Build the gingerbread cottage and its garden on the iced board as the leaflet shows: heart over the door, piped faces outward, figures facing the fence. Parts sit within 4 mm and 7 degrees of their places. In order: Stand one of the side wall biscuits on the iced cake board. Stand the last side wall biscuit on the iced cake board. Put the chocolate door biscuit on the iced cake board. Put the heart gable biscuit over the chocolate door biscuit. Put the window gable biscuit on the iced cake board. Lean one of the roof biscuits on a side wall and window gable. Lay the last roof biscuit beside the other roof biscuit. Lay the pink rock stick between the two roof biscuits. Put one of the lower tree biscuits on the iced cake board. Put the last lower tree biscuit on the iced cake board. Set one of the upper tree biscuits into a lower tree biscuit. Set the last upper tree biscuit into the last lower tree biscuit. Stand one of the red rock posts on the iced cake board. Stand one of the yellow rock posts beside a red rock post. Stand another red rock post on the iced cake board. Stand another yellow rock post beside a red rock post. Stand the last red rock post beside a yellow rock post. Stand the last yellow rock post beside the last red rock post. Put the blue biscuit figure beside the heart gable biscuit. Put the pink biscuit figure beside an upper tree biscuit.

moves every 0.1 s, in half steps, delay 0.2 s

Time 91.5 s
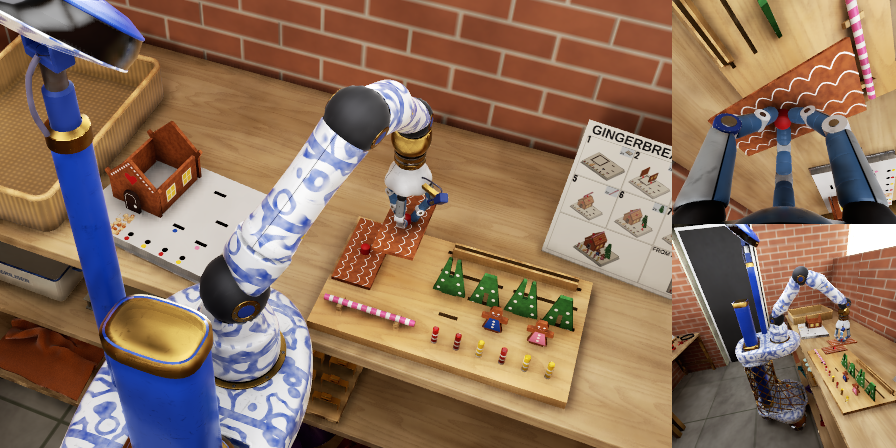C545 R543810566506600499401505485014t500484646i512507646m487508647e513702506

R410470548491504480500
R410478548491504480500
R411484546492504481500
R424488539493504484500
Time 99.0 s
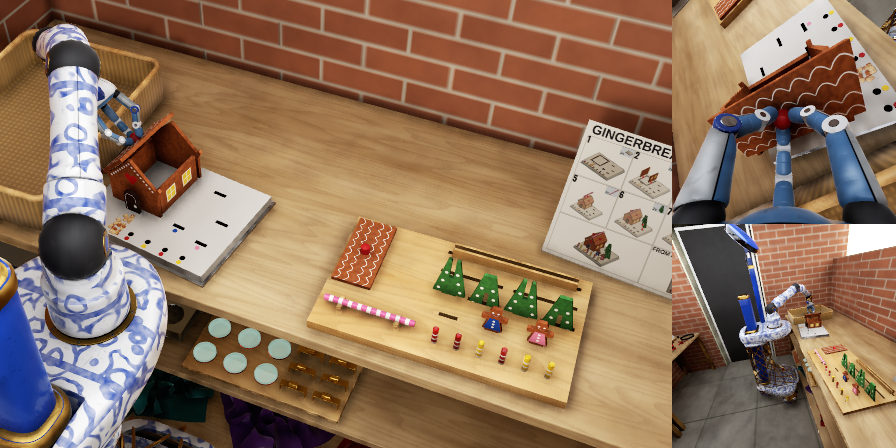C545 R398814625564570468423562485015t500484646i512507646m486507647e389735578

hold
hold
hold
Rt500506497i495496497m506495496
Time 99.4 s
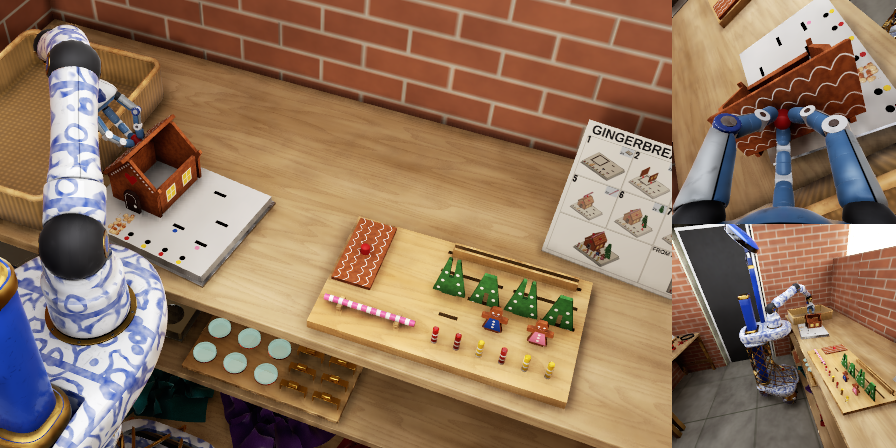C545 R398815624564570468423562485017t500482647i513507647m486507647e389736578

Rt500501500i499500500m501500500
Rt500499500i501501500m499501500
Rt500499500i501501500m499501500
Rt500498500i502501500m498501500
R500500500t500498500i502501500m498501500
Rt500494500i507504500m494503500
Rm495503500
Rt500497500
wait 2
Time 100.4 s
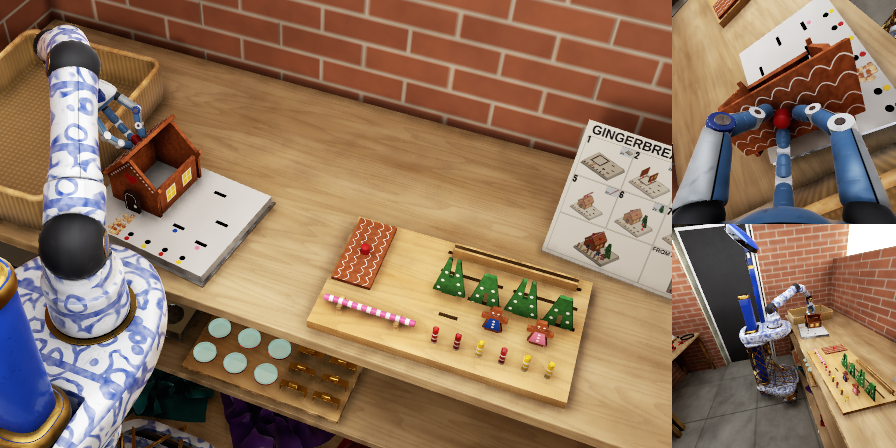C545 R398815624564570468423562485029t500476647i518510646m481510647e389736578

Rm500501500
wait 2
R496496502
R491490505
R487482507
R482478509
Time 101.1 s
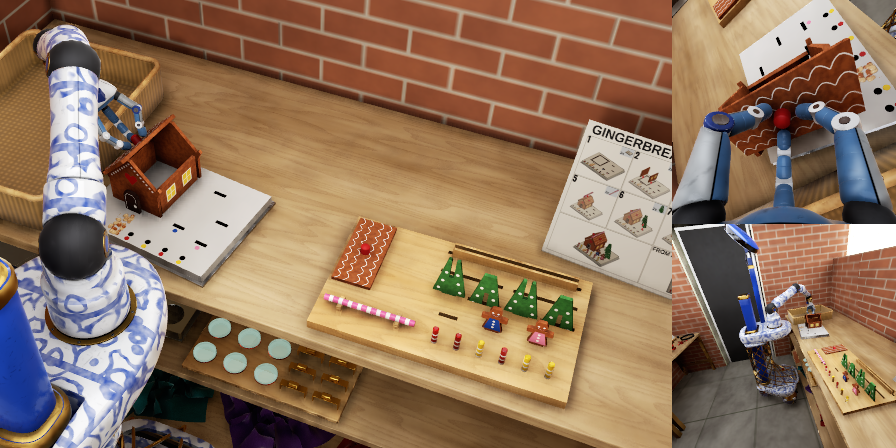C545 R398815625563570468423562485032t500476647i521512647m479512647e389736578

R474470513t500498500i502501500m498501500
R465462518
R461446523500502500500
R463430524502504501500
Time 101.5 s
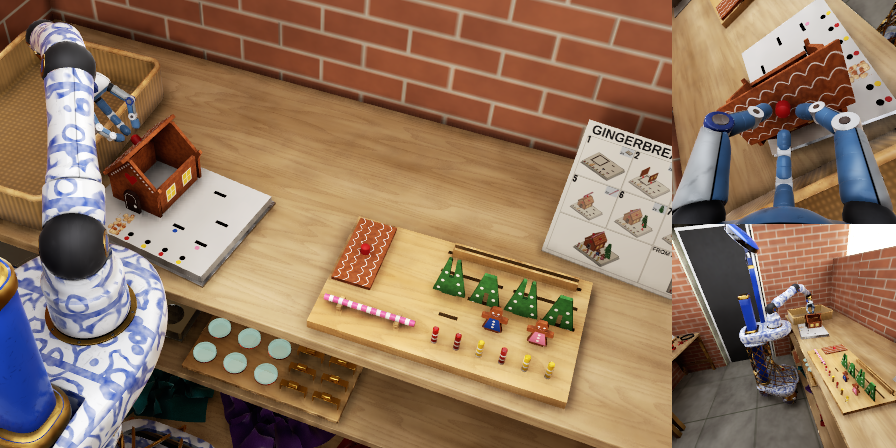C545 R394810627563570468423562485033t500476647i521512647m479512647e386737578

R497436510503510503500
R552460483503518505500e552456493
R589484467504526508500e585436487
R590500462507530511500e586442483
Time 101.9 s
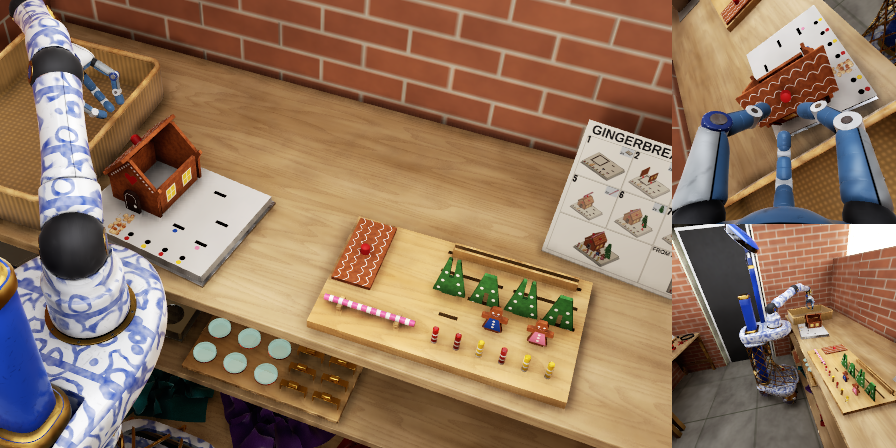C545 R388797631561572466422561489036t500474647i522513647m477513647e381739578

R583508464508534509500
R582512466510534510500
R582514466510534510500
R580514465510534510500
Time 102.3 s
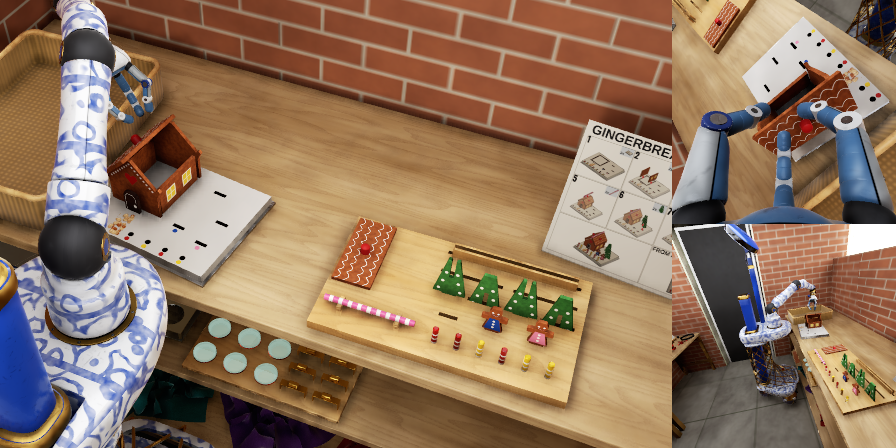C545 R406797623548577458418556509036t500474647i523513647m477513647e399727574

R579514466511536509500
R579514466511534509500
R579514466512534507500
R579514466512534507500
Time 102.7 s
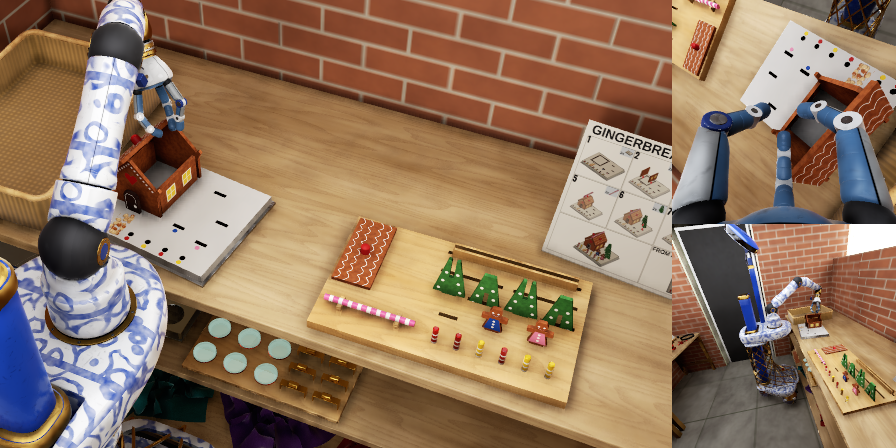C545 R423800615531583454420549535036t500474647i523513647m477513647e414719568

R579514466512534504500
R580516465512534504500
R577516465513534503500
R579516463513534503500
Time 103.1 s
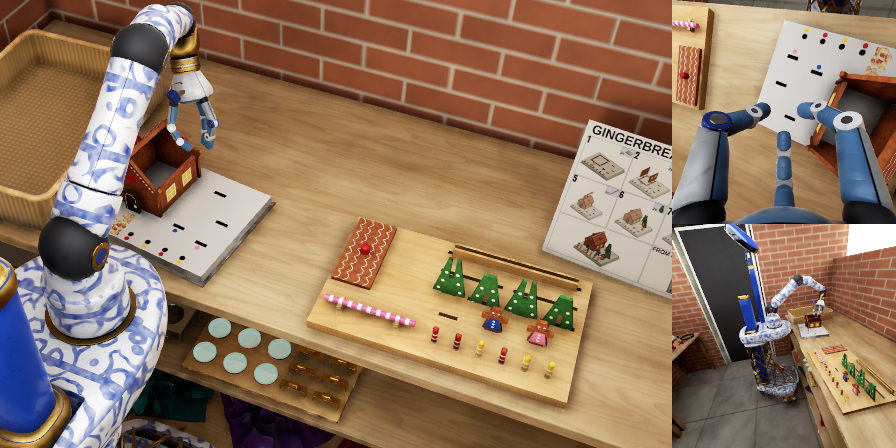C545 R440804608515589456430541558036t500474647i523513647m477513647e425715561

R579514463514534501500
R580514465514534501500
R577516465514534501500
R577516465514534499500
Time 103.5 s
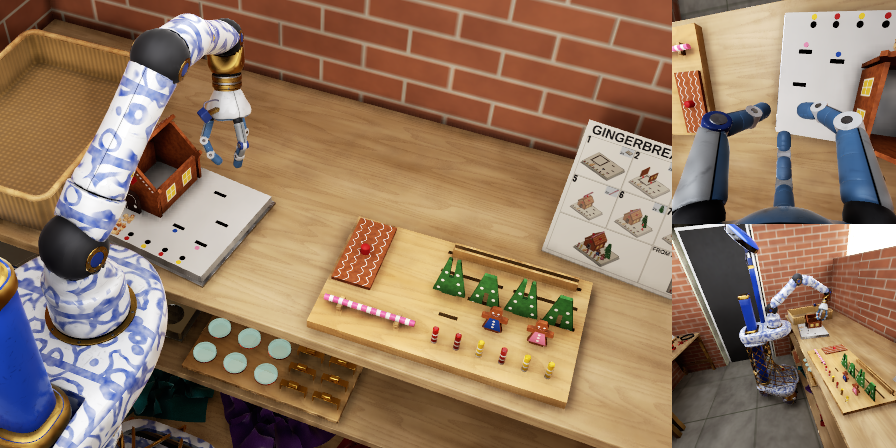C545 R457807600503593463447533578036t500474647i523513647m477513647e435712554

R577516465514532499500
R579516463514532496500
R579516463514534496500
R576516467514534496500e538504466
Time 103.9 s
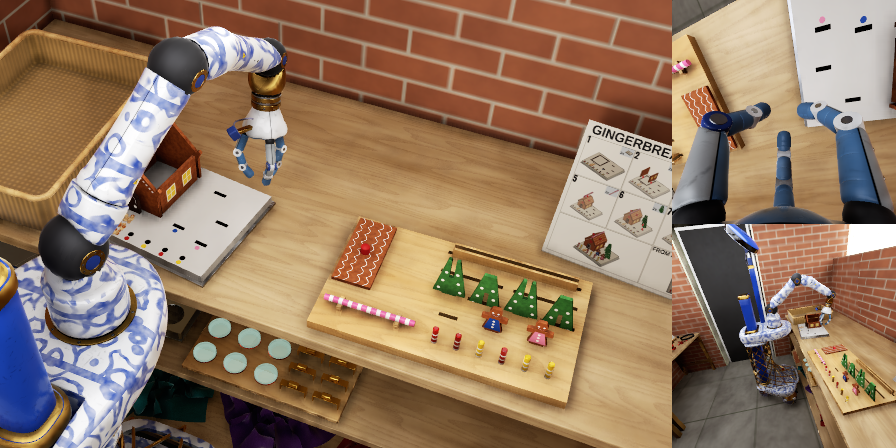C545 R474811593494596473469524592036t500474647i523513647m477513647e443712547

R577516465512534494500
R577516465513534493500
R576518464512534492500
R576520464512534492500
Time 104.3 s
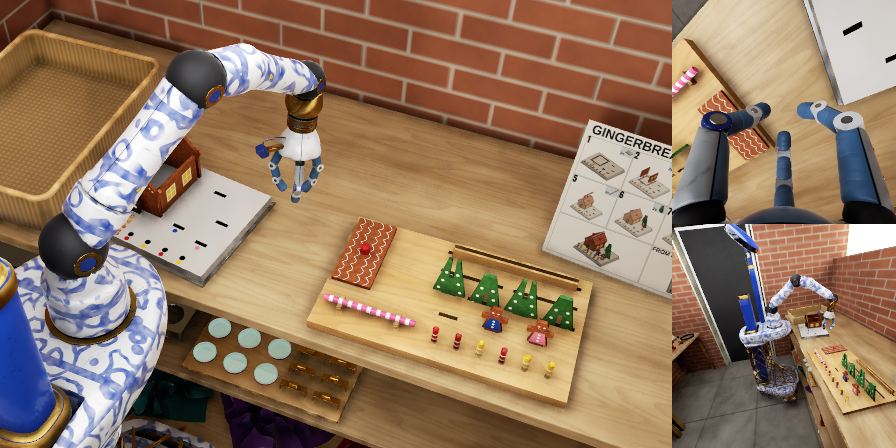C545 R491815585492598485494515599036t500474647i523513647m477513647e451713540

R579524463512532492500
R584528463510530490500
R583536462508526491500
R573542467505518494500
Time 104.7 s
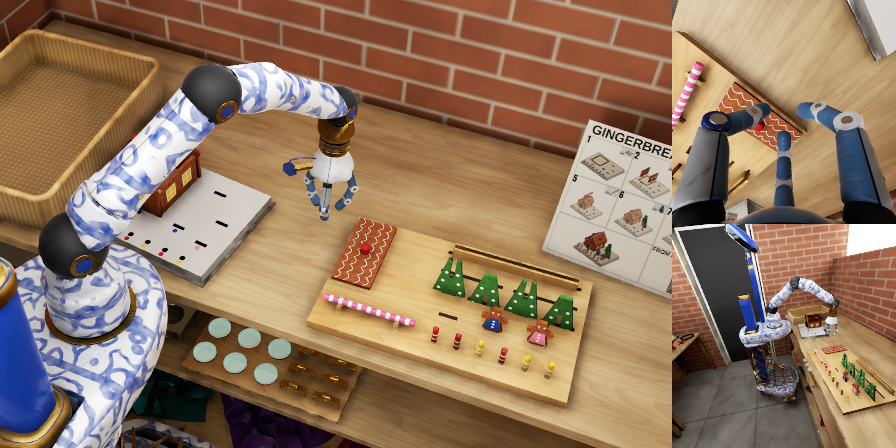C545 R508819577495600495520506598036t500474647i523513647m477513647e457716535

R556542476504510495500
R533540485503504497500
R514530496
R504514498
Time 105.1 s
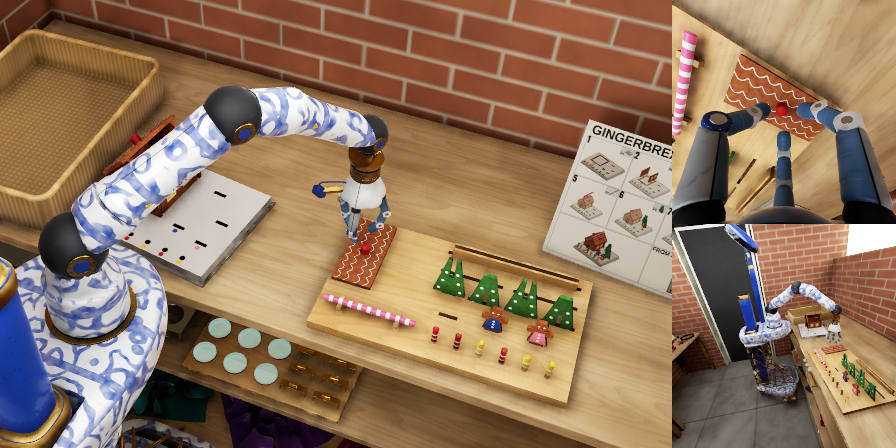C545 R524828570499600499534501594036t500474647i523513647m477513647e465724532

hold
hold
hold
R503508505501500498500
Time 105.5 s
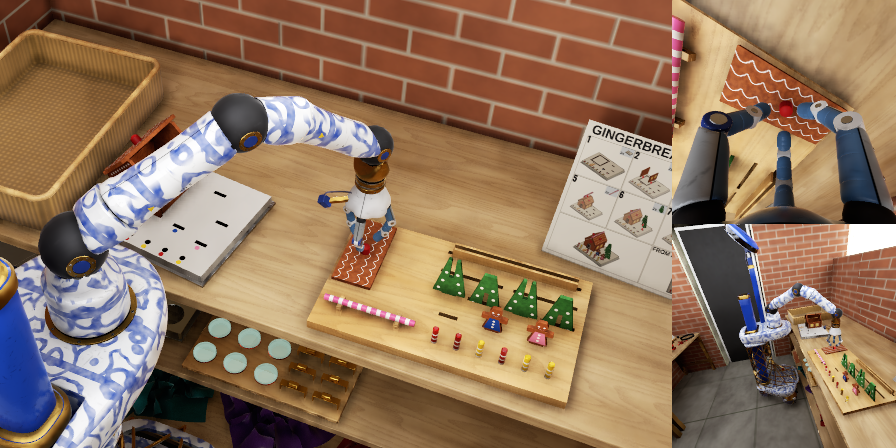C545 R525832569500600500534500594036t500474647i523513647m477513647e467727532

R507516508
R505520507500500497500
R502520501
R498522499
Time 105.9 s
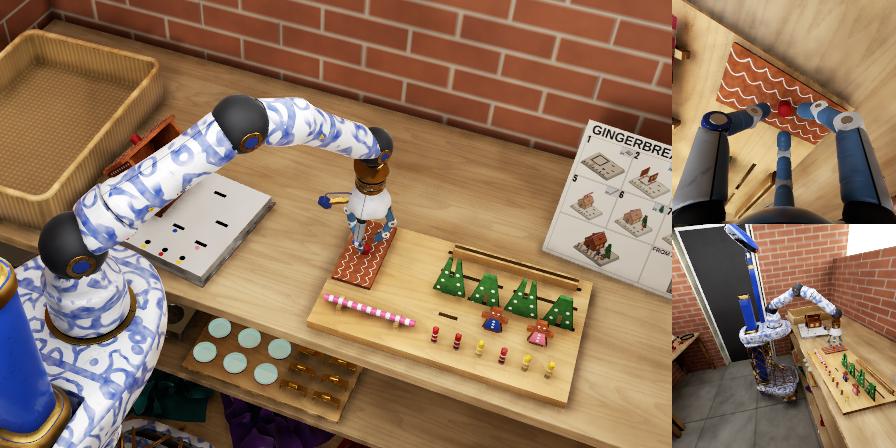C545 R526834570500600501534499594036t500474647i523513647m477513647e467729533

R500522500
R499518502
R499514502
R500508500
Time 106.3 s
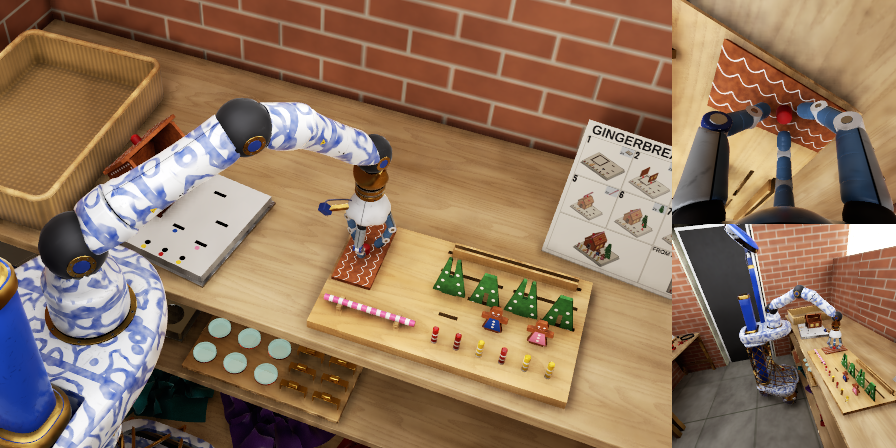C545 R527839570501600500534499594036t500474647i523513647m477513647e468731534

hold
hold
Rt500506500i496498500m505497500
hold
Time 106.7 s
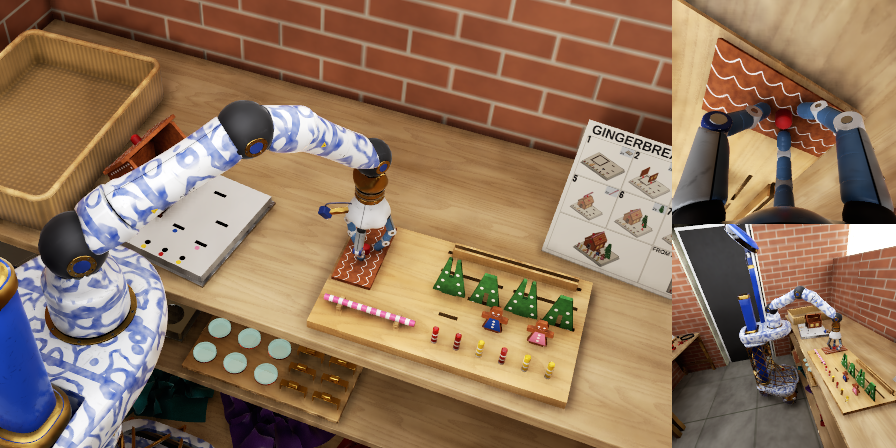C545 R526840570501600500534499594036t500474647i523513647m477513647e469732534

Rt500506500i496498500m505497500
Rt500506500i496498500m505497500
Rt500506500i496498500m505497500
Rt500506500i496497500m505497500
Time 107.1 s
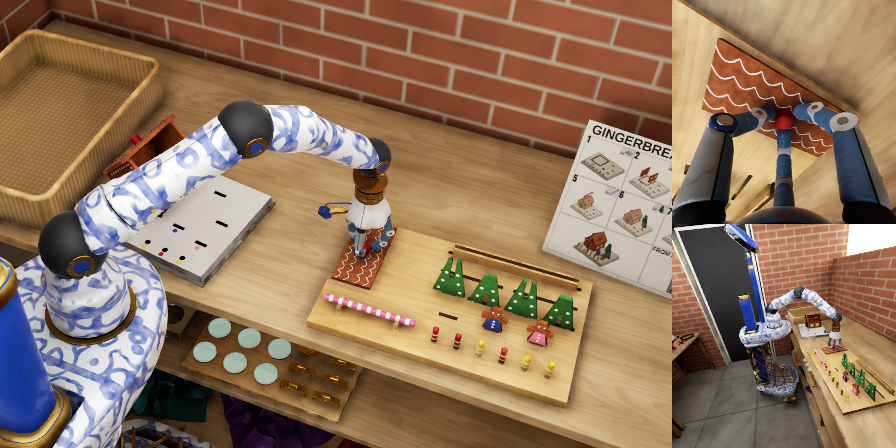C545 R526840570501600500534499594026t500480647i519511647m482510647e469732534

Rt500501500i496497500m505497500
Rt500500499i496497500m501499499
Ri498499500
Rt500507497i495498497m507496496
Rt500511496i491496495m512493494
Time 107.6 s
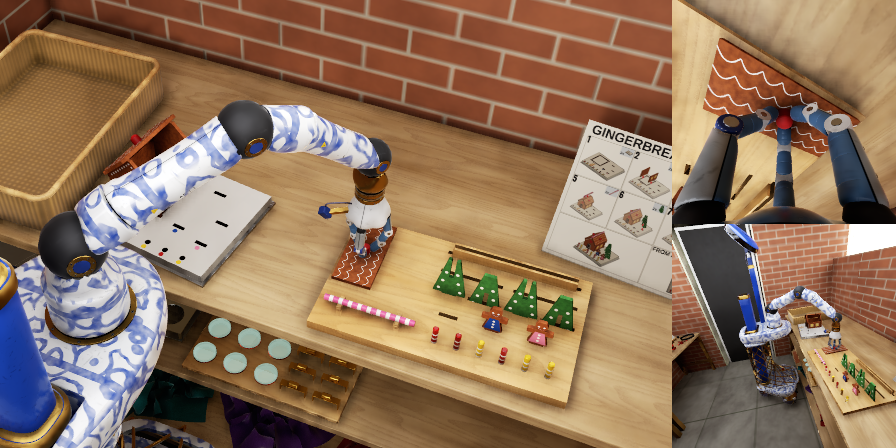C545 R527840570501600500534499594018t500483647i515508647m485508648e469732534

Ri491495495m513493494
R500494500
R500488500i491494495
R497480500m511492494
R493472502502500501500
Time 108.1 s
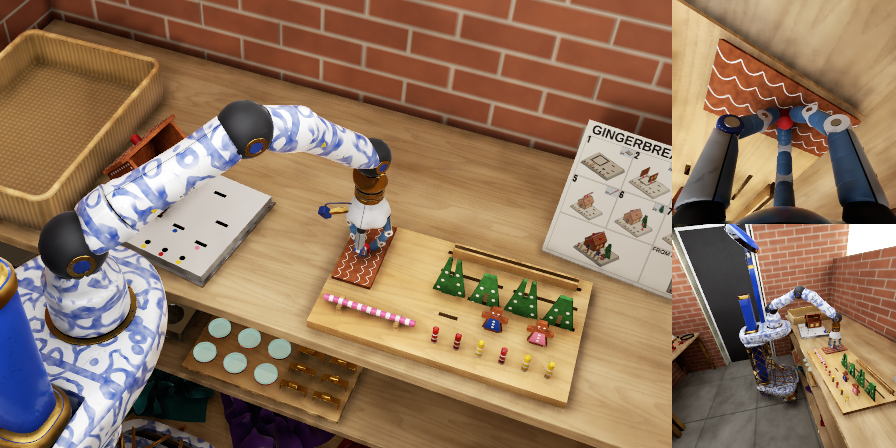C545 R526840570501600500534499594015t500486647i514508646m487509647e469732534

R484464507
R471460510502500504500t500510496i489494494m512491493
R455456517502502510500t500511495i487493493m514491492
R437454524504502514500t500512494i486493492m515490491
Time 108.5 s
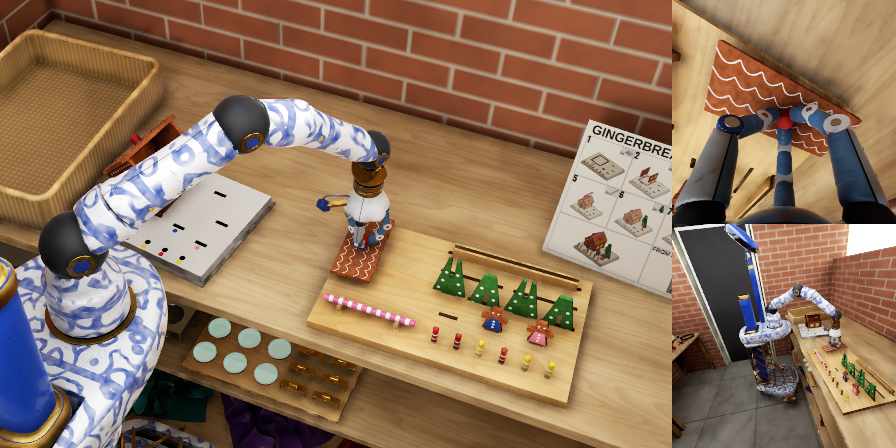C545 R525835571501600501534499594015t500486647i514508646m487508647e467728533

R419454530508502519500
R408458534508504522500
R404464536508506525500t500511495
R403470537508504525500
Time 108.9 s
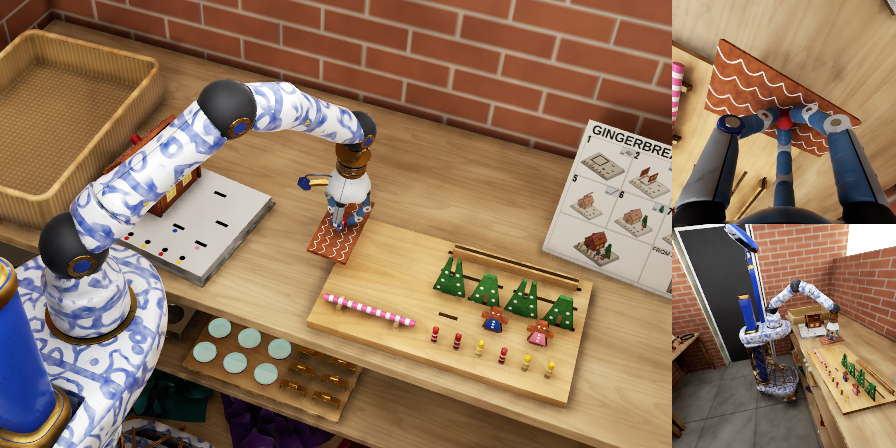C545 R511825576492600505536498593014t500486647i514508646m487508647e461719532

R401472536510504526500
R401474536510504526500
R401476536511504524500
R400476537511504524500
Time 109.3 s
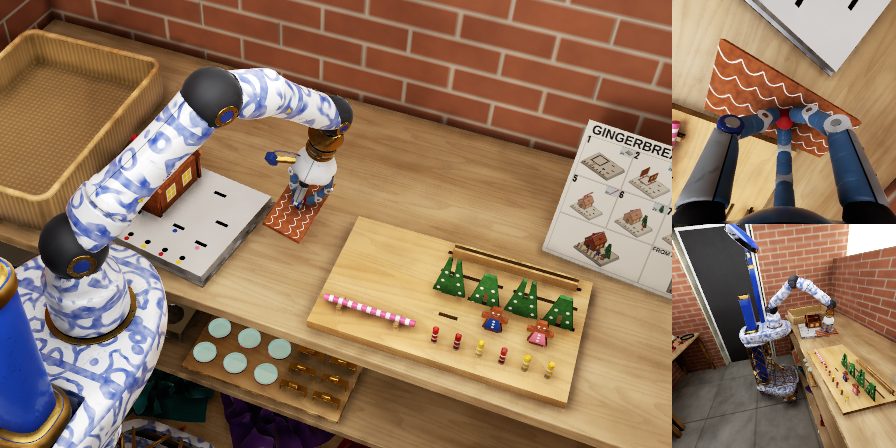C545 R490818585476596512539498592014t500486647i513508646m487508647e456713530

R403476537511504524500
R403478537511504524500e495492491
R400478537511506524500e496494489
R400480537511506524500
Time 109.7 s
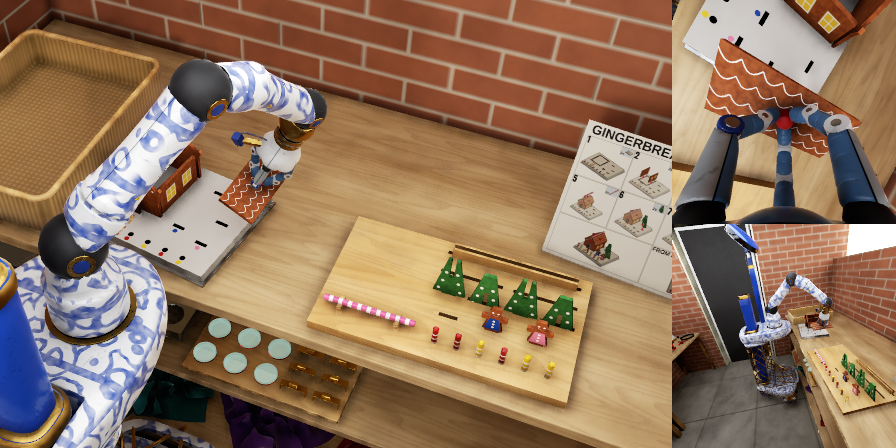C545 R468813593460589520542498591014t500486647i513508646m486508647e453709529

R400482537511504524500
R399486539511504524500
R403492537510504519500
R413500535509502515500
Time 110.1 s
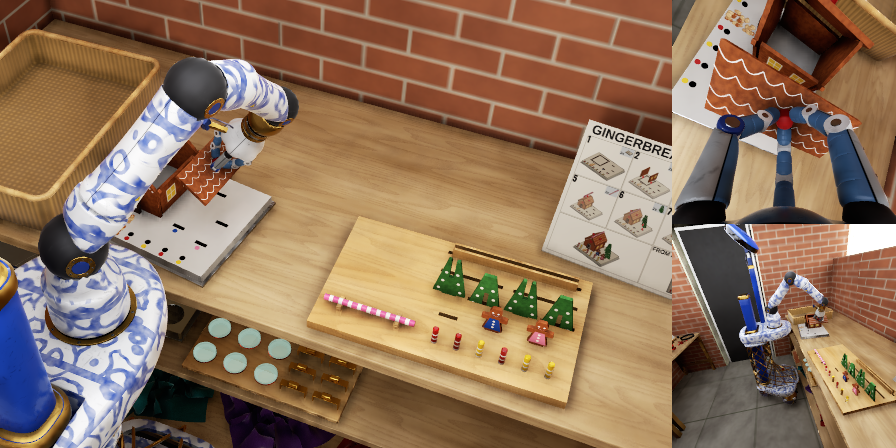C545 R446809602447580529546498589014t500486647i513508646m486508647e451707528

R426508530505502509500
R448518522503502505500
R469516513
hold
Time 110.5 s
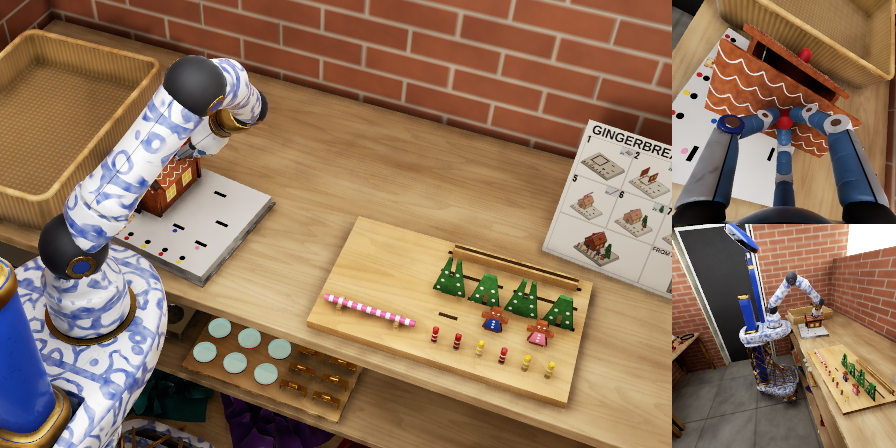C545 R427809609440572534548499588014t500486647i513508646m486508647e451708530

hold
hold
R502498501497500500500
R500500500496500499500
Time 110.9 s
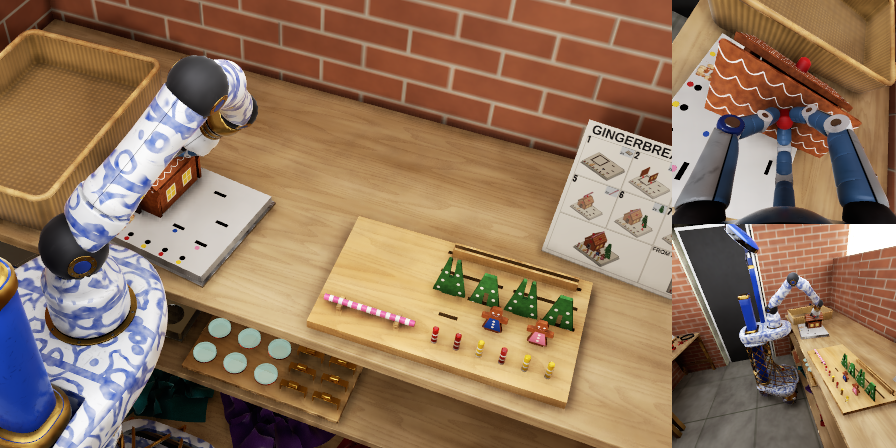C545 R423811611439571535548498588014t500486647i513508646m486508647e452709532

R496506502496498499500
R491510505
R489510507500500500500
R491508505
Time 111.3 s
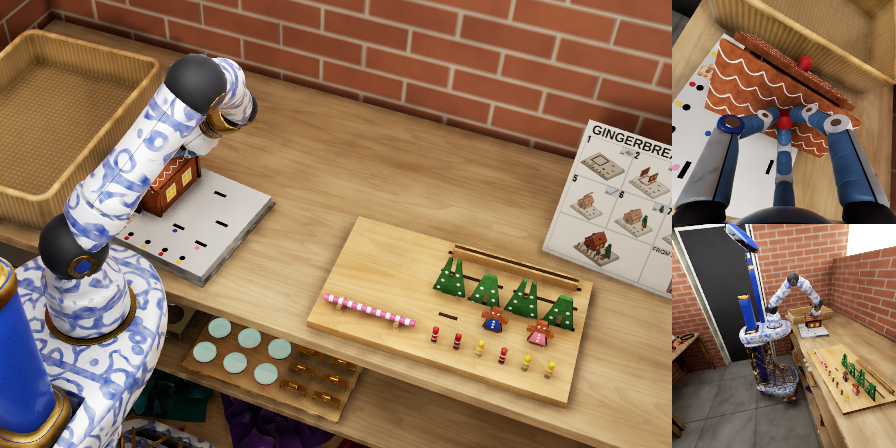C545 R423812611439572533547500588014t500486647i513508646m486508647e451710533

R493508502
R496506502
R499504502
R500504500
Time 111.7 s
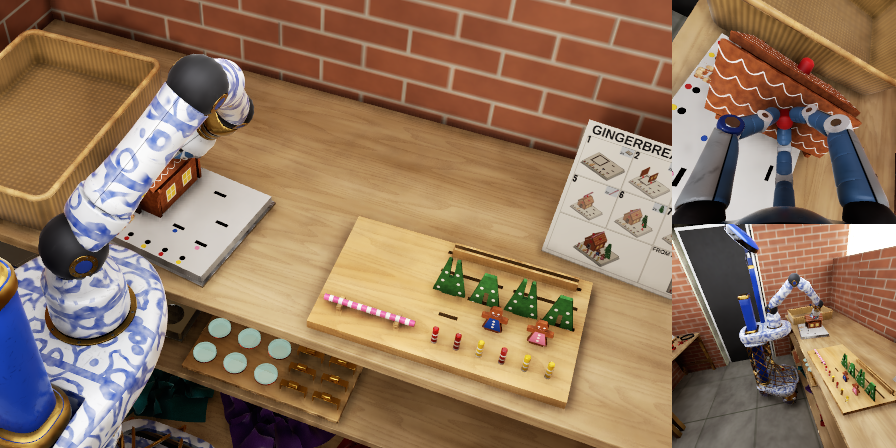C545 R421814612439572533547500588014t500486647i513508646m486508647e451711535

R501502498
hold
hold
Rt500509496i490494495m511493494
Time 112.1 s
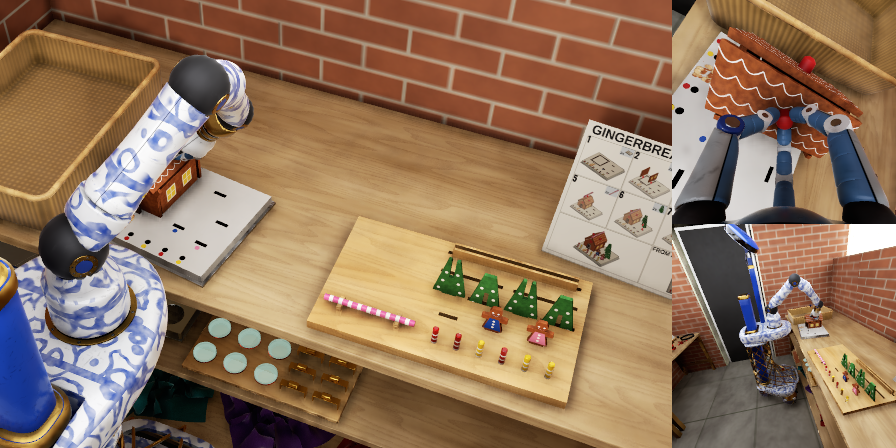C545 R421815613439572533547500588014t500486647i513508646m486508647e452711535

R500500500t500503499i497498499m504497499
Rt500499500i501500500m499500500
Rt500499500i501501500m499501500
Rt500498499i501501499m498501499
Rt500498499i502501499
Rt500493500i505503500m495503500
Rt500493500i506503501m494503500
Ri504502501m496502500
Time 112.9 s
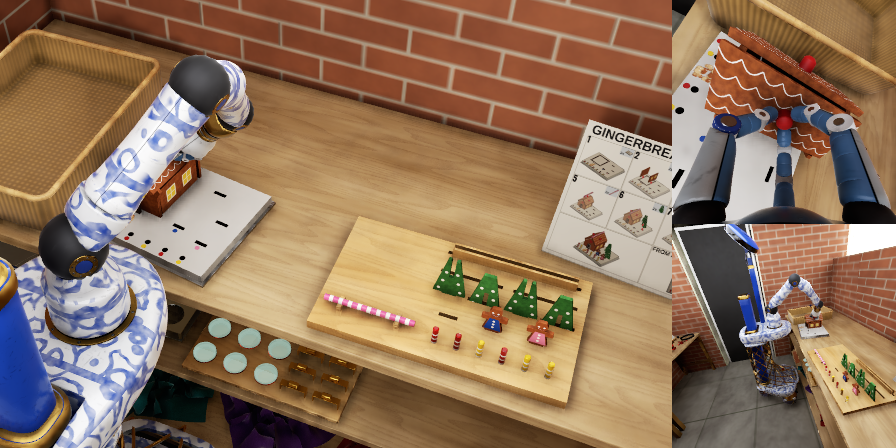C545 R421815613439572533547500588020t500483646i516509646m484510647e452712535

hold
R500498500
R505492497
R511486493
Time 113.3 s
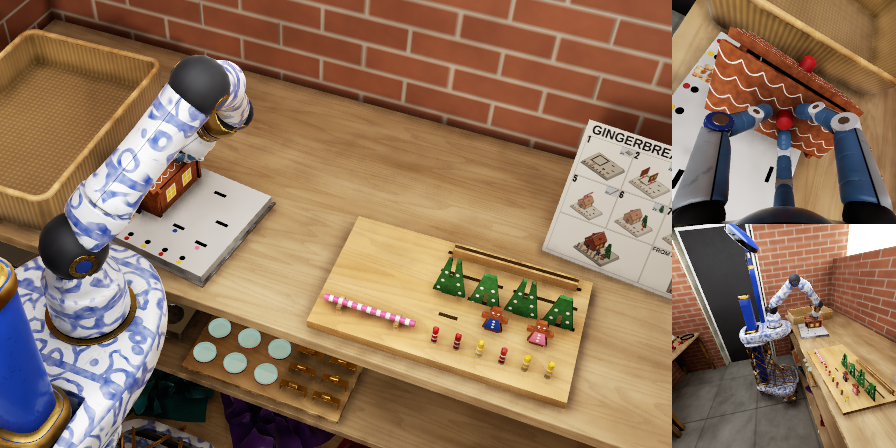C545 R421815613439572533547500588031t500476647i520512647m479512647e452712535

R519480490
R527476486t500499500i501501500m499501500
R540474476498500499500
R552478465498500496500t500499500
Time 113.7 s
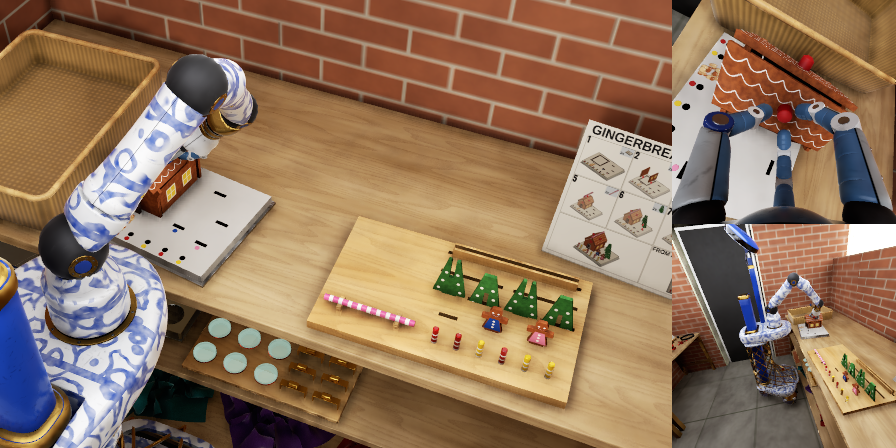C545 R424811611439572533547500588031t500476646i520512647m479512647e451710533

R568486452496498492500
R579496441494496488500i501500500
R586502436491496485500
R587508434490496481500
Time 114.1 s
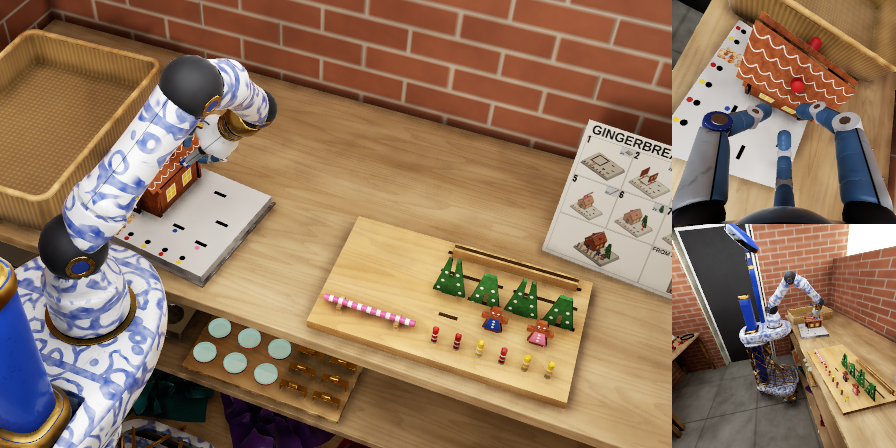C545 R437808602442576531547499588034t500475646i521513647m479513647e450706527

R587512434489496478500
R585514433489496478500
R585516433488496480500
R585518433491496480500
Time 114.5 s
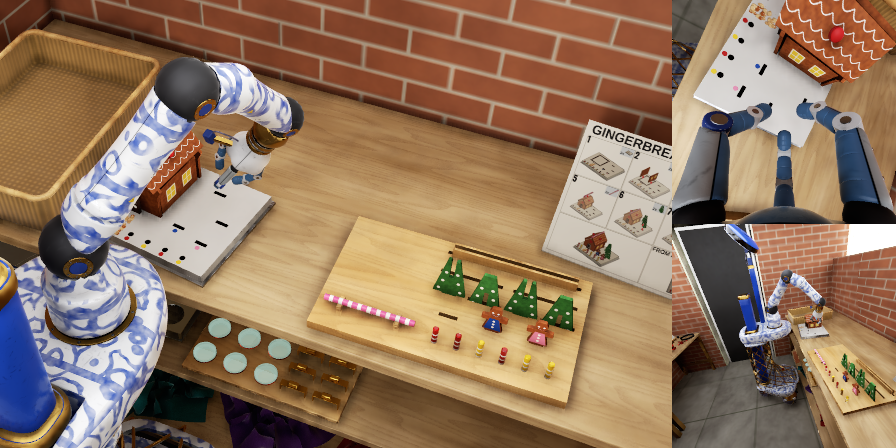C545 R456810587453585524545499589034t500475646i522512647m478513647e449703522

R586518436491496480500
R585518433489496478500
R585518433489496478500
R585518433490496477500
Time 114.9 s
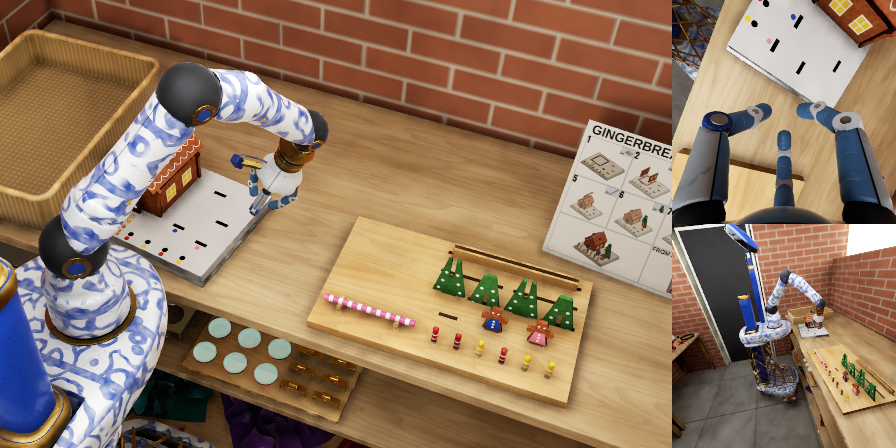C545 R474813572465592517542499591034t500475646i522512647m478513647e450703519

R585520433490496477500
R587520434490496477500
R586520436492496478500
R584522434492496478500
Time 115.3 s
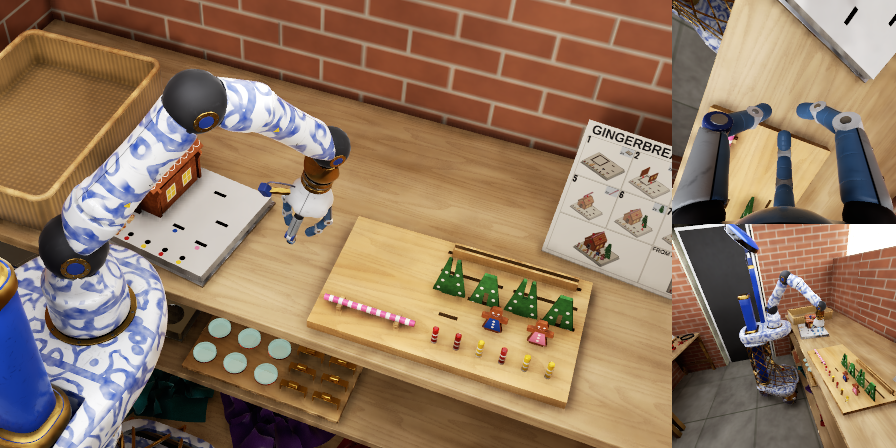C545 R493817557479597510540499592034t500475646i522512647m478513647e453705517

R585528433492496478500
R583532436491498480500e529524487
R575538442493498484500
R562544452496498489500
